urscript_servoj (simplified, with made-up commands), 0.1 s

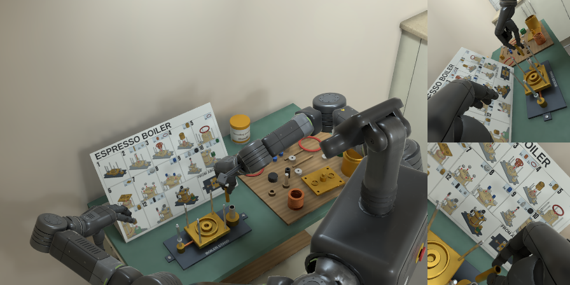R joints 75 39 -80 119 39 -97 89, 465 -135 163, 2 -1 -100, 97 -26 2, 0, tips 15 37 125, 16 58 126, 7 45 65, -10 42 57, -22 41 52. L joints 77 22 -42 32 101 -99 -87, 596 194 208, -3 -28 -96, 9 96 -28, 96, tips 15 12 123, 21 -106 124, 4 -106 125, -13 -107 122, -28 -104 102. Torso joints 291. Base. Camera -147 727 1281, 45 -60 -66, -83 -56 -6
right: servoj([1.3011, 0.6752, -1.3943, 2.0856, 0.6787, -1.6964, 1.5581])
right: rq_move(255)
right: set_thumb([0.015, 0.037, 0.125])
right: set_index([0.016, 0.058, 0.126])
right: set_middle([0.007, 0.045, 0.065])
right: set_ring([-0.010, 0.042, 0.057])
right: set_little([-0.022, 0.041, 0.052])
left: servoj([1.3423, 0.3875, -0.7383, 0.5548, 1.7585, -1.7222, -1.5143])
left: rq_move(0)
left: set_thumb([0.015, 0.012, 0.123])
left: set_index([0.021, -0.106, 0.124])
left: set_middle([0.004, -0.106, 0.125])
left: set_ring([-0.013, -0.107, 0.122])
left: set_little([-0.028, -0.104, 0.102])
set_torso([0.291])
set_base([0.000, 0.000, 0.0000])

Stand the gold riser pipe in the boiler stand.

right: servoj([1.3380, 0.4990, -1.4060, 1.9606, 0.6822, -1.7712, 1.6179])
right: set_thumb([0.016, 0.045, 0.122])
right: set_index([0.017, 0.051, 0.123])
right: set_middle([0.006, 0.045, 0.065])
right: set_ring([-0.011, 0.043, 0.057])
right: set_little([-0.021, 0.041, 0.052])
left: servoj([1.3409, 0.3875, -0.7380, 0.5542, 1.7588, -1.7218, -1.5153])
set_base([0.000, 0.000, 0.0001])
